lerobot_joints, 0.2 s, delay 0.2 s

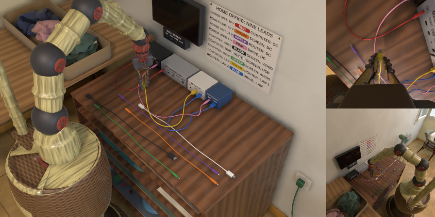R joints -15 16 44 80 0 40 -48, 584 150 783, -1 0 -100, 89 -45 -1, 14. Torso joints 131. Base. Camera -301 -990 2063, 46 53 -71, 73 -68 -2
{"j1.pos": -15.1, "j2.pos": 15.8, "j3.pos": 43.9, "j4.pos": 80.3, "j5.pos": 0.1, "j6.pos": 40.3, "j7.pos": -47.9, "grip.pos": 10, "t1.pos": 130.6, "forward.pos": 0.0, "left.pos": 0.0, "turn_left.pos": 0.0}

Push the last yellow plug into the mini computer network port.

{"j1.pos": -10.6, "j2.pos": 20.5, "j3.pos": 40.7, "j4.pos": 74.7, "j5.pos": -0.2, "j6.pos": 44.4, "j7.pos": -22.4, "grip.pos": 3, "t1.pos": 130.6, "forward.pos": 0.0, "left.pos": 0.0, "turn_left.pos": 0.0}
